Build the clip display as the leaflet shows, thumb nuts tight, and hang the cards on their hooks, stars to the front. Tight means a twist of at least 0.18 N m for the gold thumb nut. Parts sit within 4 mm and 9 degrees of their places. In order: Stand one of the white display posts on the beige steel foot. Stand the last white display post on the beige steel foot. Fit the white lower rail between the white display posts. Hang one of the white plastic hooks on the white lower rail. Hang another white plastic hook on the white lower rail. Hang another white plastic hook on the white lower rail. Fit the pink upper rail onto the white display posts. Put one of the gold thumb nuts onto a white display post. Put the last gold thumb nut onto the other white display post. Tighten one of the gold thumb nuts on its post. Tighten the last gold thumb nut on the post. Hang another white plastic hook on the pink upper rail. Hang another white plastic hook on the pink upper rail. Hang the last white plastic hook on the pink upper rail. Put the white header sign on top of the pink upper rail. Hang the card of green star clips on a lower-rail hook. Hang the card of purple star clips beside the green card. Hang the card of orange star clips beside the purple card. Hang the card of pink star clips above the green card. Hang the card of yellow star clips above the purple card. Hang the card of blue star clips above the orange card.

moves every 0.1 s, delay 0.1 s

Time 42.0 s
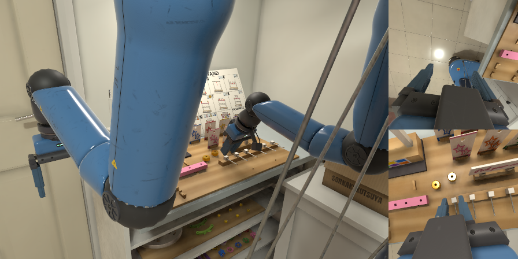C522 R533607465471587541582500557027e591559373 L429592384500600500582500557094e484556330

R498511503
R498513504500500500473
R499511503
R499507502
hold
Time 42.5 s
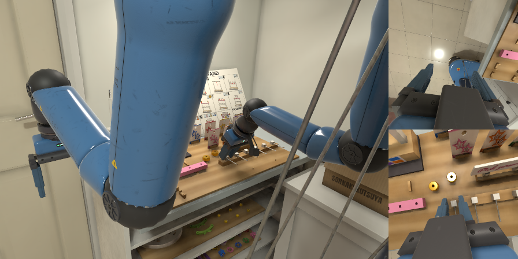C522 R532613467471587541582500557027e590559374 L430592384500600500582500557094e484556330

hold
hold
hold
hold
hold
R500492500
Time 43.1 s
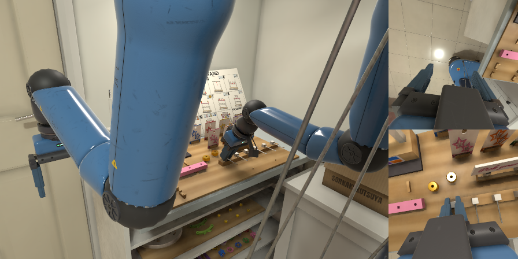C522 R531614467471587541582500557013e589559375 L430592384500600500582500557094e484556330

R499483499
R491475498
R480472496
R466473495 L500500500
R456478494
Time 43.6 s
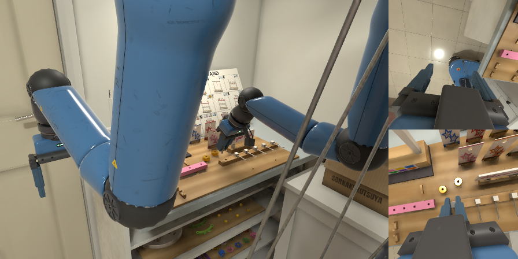C522 R525603466472587541582500557013e589559376 L430592383500600500582500557094e484556330

R451479493500500500500
R451479492
R452479492
R452480492
R452479492
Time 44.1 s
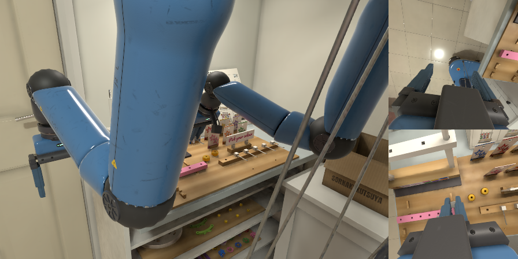C522 R499591461472587541583500556013e577558386 L430592384500600500582500557094e484556330

R452479491
R452479492
R451479492
R451480493
R451481496
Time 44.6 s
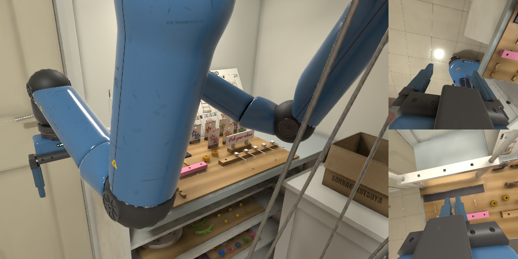C522 R472580456472587541583500556013e558552393 L430592384500600500582500557094e484556330

R453486504
R456492512
R463499517
R474503518
R485503515
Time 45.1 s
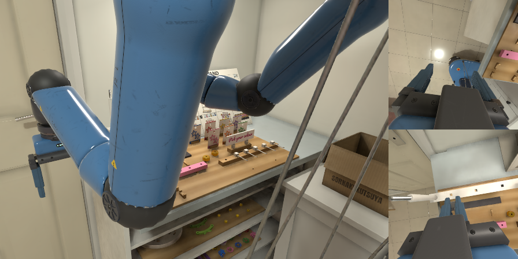C522 R449576460472587541583500556013e537539400 L429592384500600500582500557094e484556330

R492502510
hold
R500500501
hold
R500500500
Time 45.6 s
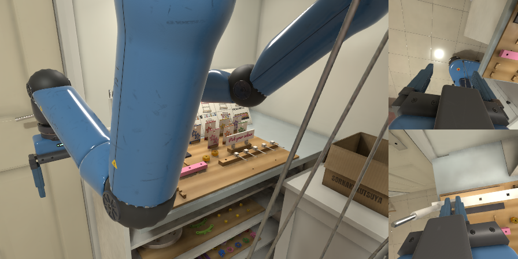C522 R445577463471587541582500557013e533534404 L430592384500600500582500557094e484556330

hold
R500501499
R501503499500500499500
R501506499
R500507499
R500508500
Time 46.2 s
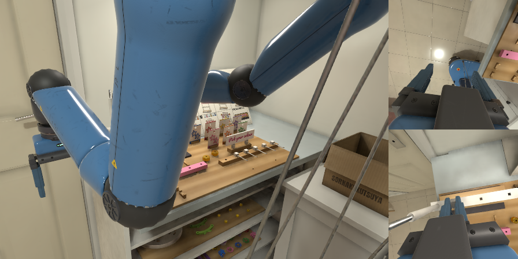C522 R445578463472587541582500557013e533534403 L430592384500600500582500557094e484556330

R500508500
R500505500
hold
hold
R501501500500500500513
hold
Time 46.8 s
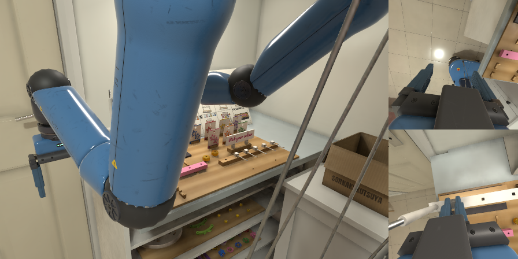C522 R445581463472587541582500557013e533535403 L430592384500600500582500557094e484556330

R500501500
hold
hold
hold
R501498498
R502492496
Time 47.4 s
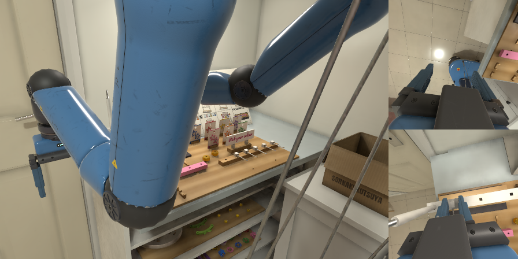C522 R446581463472587541582500557026e533535403 L430592384500600500582500557094e484556330

R507486491
R515483484
R527488484
R540498490
R548508498
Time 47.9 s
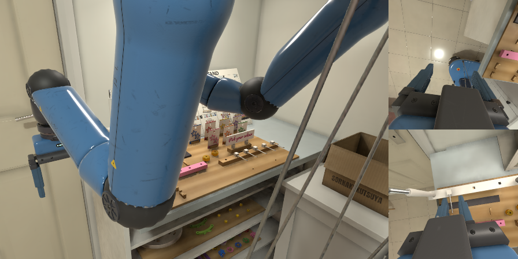C522 R454575457472587541582500557026e539541399 L429592383500600500582500557094e484556330

R550515505
R549518509
R548519509500500500500
R547519508
R548519508
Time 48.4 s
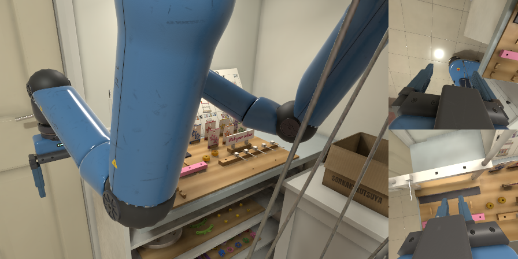C522 R481584461472587541582500557026e560552394 L430592384500600500582500557094e484556330

R548518508
R548518508
R548518508
R548519508
R548519508
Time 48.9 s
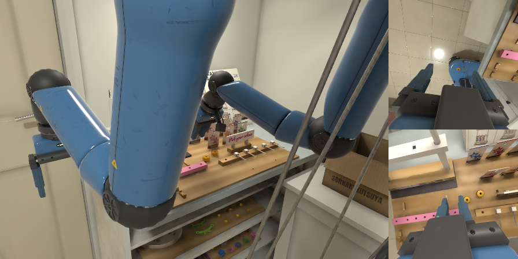C522 R507594466472587541582500557026e578558387 L430592384500600500582500557094e484556330

R548518508
R547518508
R545517507
R540515506
R533513505
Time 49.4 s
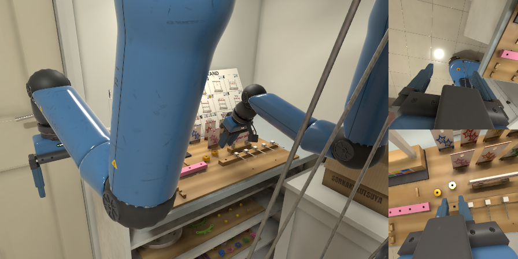C522 R533604471471587541582500557026e588559378 L430592384500600500582500557094e484556330

R525509504
R516506503
R508503502
hold
hold
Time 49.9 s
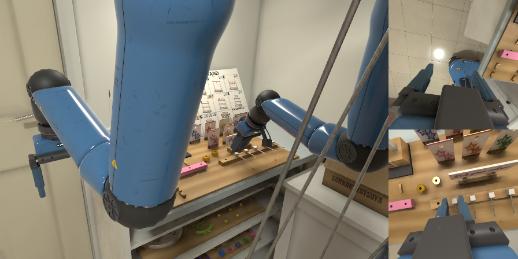C522 R542607473472587541582500557026e589559375 L430592384500600500582500557094e484556330

hold
R500503500
R500507501
R499511503
R498513503500500500474
R499511502
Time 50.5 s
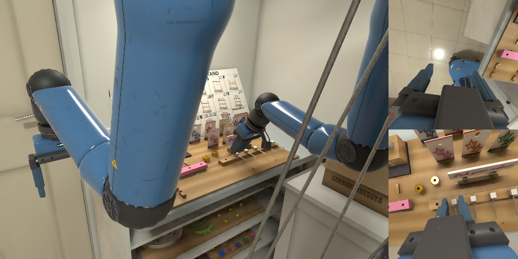C522 R542610473472587541582500557026e589559375 L430592384500600500582500557094e484556330

R500507501
R500503500
hold
hold
hold
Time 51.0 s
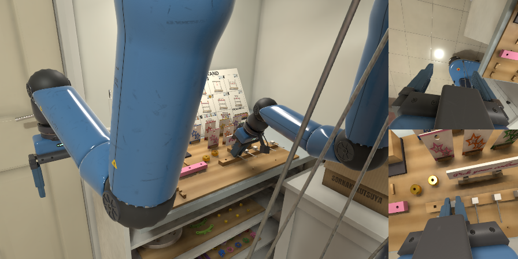C522 R542614474472587541582500557013e589559376 L430592384500600500582500557094e484556330

hold
hold
R500492500
R499483500
R491476498
R481472497
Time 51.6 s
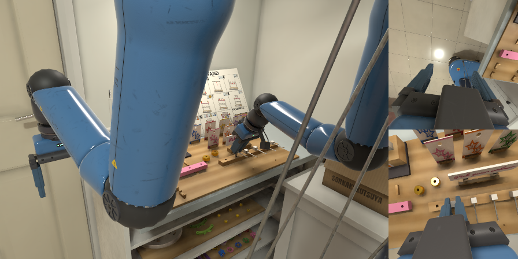C522 R541609474472587541582500557013e589559376 L430592384500600500582500557094e484556330

R468473496
R458477495
R454479494
R454480494
R454479494
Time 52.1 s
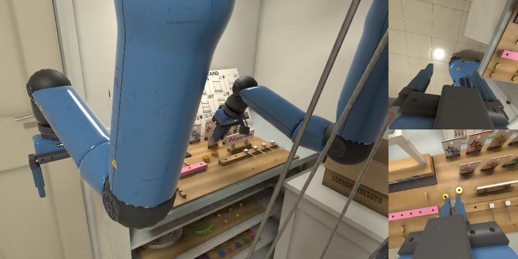C522 R521596471472587541582499557013e585559382 L430592384500600500582500557094e484556330

R454478493
R454479493
R454479494
R454479494
R453479494
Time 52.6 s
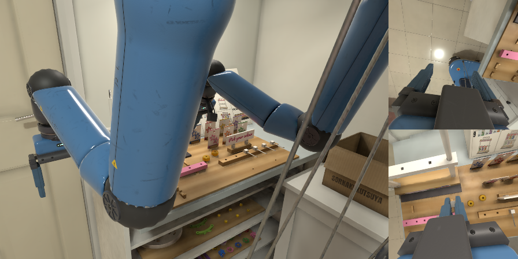C522 R496584466472587541582500557013e572556391 L430592384500600500582500557094e484556330

R453480495
R454482498
R456487506501500501500
R458493514
R466499518
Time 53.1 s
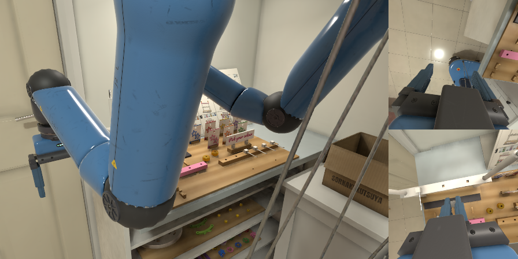C522 R470576466472586542582499557013e553549399 L430592383500600500582500557094e484556330

R476502518
R486503514
R494502509
R498501504
R500500501
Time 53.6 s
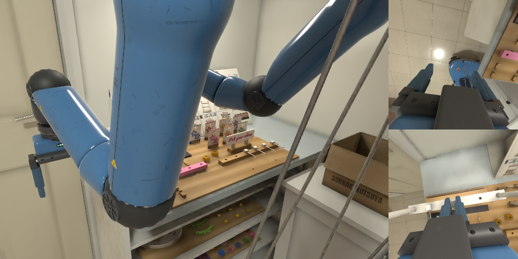C522 R460577473472586542582500557013e543541405 L429592384500600500582500557094e484556330

hold
hold
R500502500
R501503500499499500500
R501505499
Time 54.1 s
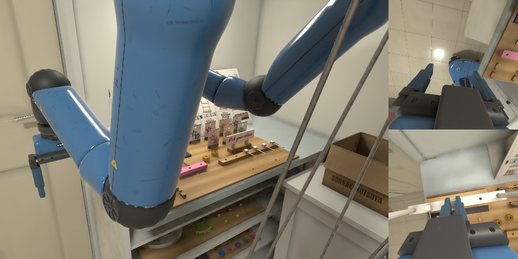C522 R460577473471586541582500557013e543541406 L430592384500600500582500557094e484556330

R501506499
R500508499
R500509500
R500506500
hold
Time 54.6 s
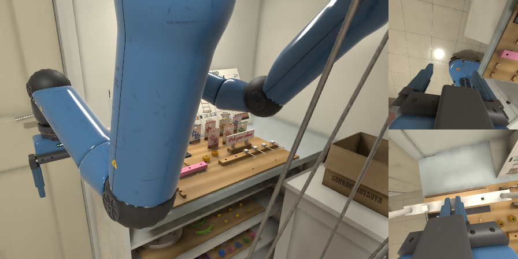C522 R460581473471587541582500557013e543541405 L430592384500600500582500557094e484556330

hold
R500500499500500500513
hold
R500500500
hold
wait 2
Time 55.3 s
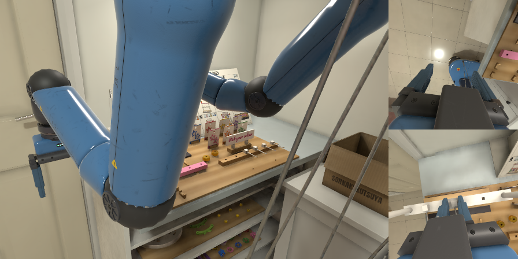C522 R460581473471587541582500557026e544541405 L430592384500600500582500557094e484556330

R501497499
R503491496
R509486490
R517483483
R528488483
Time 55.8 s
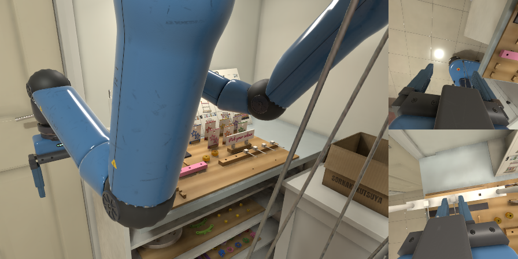C522 R463577470471587541582500558026e545543404 L429592384500600500582500557094e484556330

R542500490
R551512499
R552518505
R551520507
R551521508
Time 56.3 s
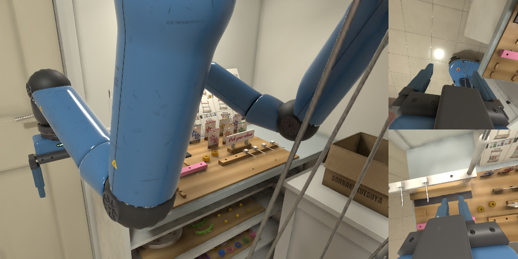C522 R487580468471587541582501558026e562552397 L430592384500600500582500557094e484556330

R550521507
R550520507
R551520507
R551521507
R550520507
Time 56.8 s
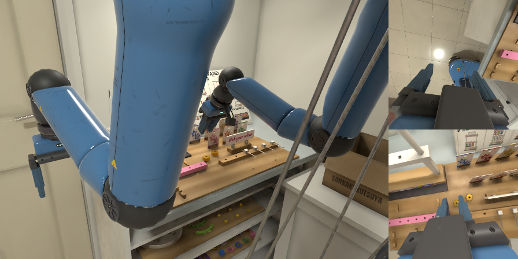C522 R515592473471587541582501558026e579558388 L430592383500600500582500557094e484556330

R550520507
R550520507
R549520507
R545518506
R537515505
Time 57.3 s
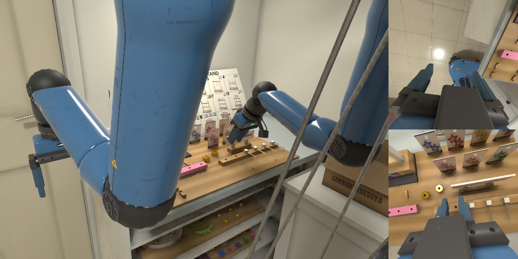C522 R542603478471587541582501558026e587559380 L430592384500600500582500557094e484556330

R527511504501501500500
R517507503
R509504501
R504501501
hold
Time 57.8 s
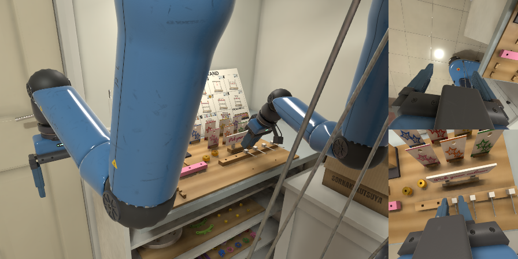C522 R553607480471586542582500557026e588559377 L430592384500600500582500557094e484556330

hold
hold
R499503501
R499507501500500499500
R498511502499500499500
R498513503499500500474
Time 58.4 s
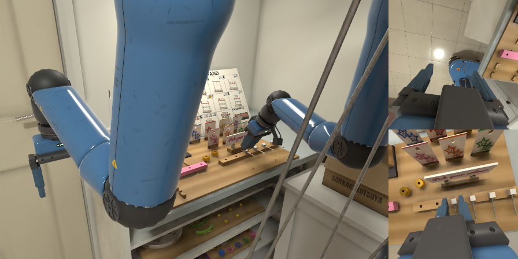C522 R553610480472587541582500557026e588559378 L430592384500600500582500557094e484556330

R499511503
R500507501
hold
hold
hold
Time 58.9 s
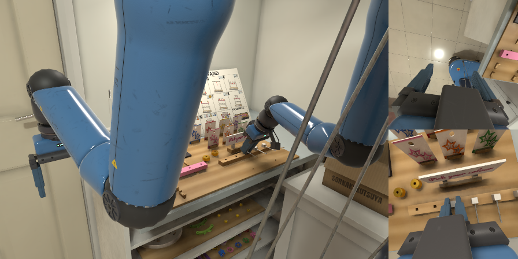C522 R552614481471587541582500557014e588559379 L430592384500600500582500557094e484556330

hold
hold
R500500500
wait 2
R500491500
R498482500
R490475499
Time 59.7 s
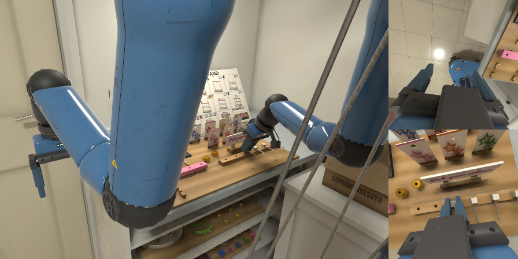C522 R552611481472587541582500557013e588559379 L430592384500600500582500557094e484556330

R479471498
R465472496
R455474496500500500500
R451476496
R451477495
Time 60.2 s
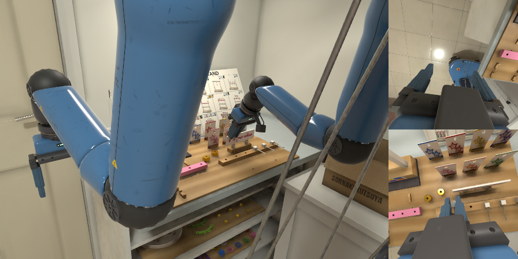C522 R535597479472587541582500557013e586559382 L430592384500600500582500557094e484556330

R451476495
R451476495
R452476495
R451476495
R451477496
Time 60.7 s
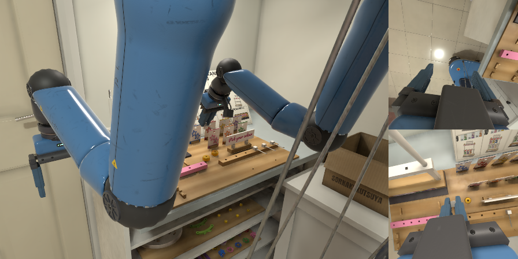C522 R508584476472587541582500557013e576557392 L430592384500600500582500557094e484556330

R451478498
R452484505
R453490513
R462497518501500501500
R472501519
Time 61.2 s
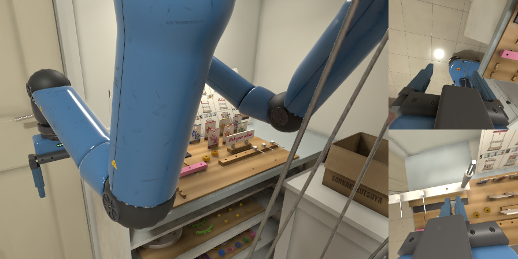C522 R482575478472587541582500557013e558549403 L430592383500600500582500557094e484556330

R483503515
R492502510
R498501505
hold
hold
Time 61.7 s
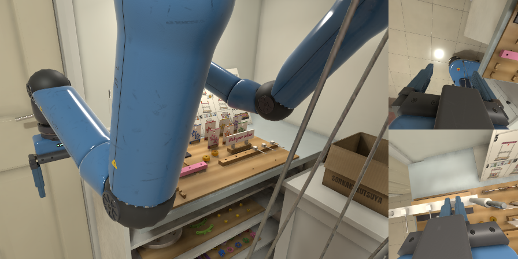C522 R475577483471586542582500557013e551544408 L430592384500600500582500557094e484556330

hold
R500502500
R500503499499499500500
R500505499
R501507499
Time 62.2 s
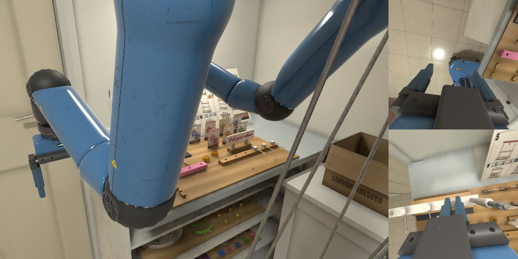C522 R475577483471587541582500557013e551544408 L430592384500600500582500557094e484556330

R501508500
R500508500
R500506500
hold
hold
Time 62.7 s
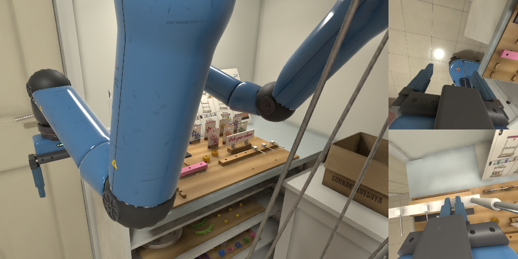C522 R475581483471587541582500557013e552545408 L430592384500600500582500557094e484556330

R500500499500500499513
hold
hold
hold
R500500500
hold
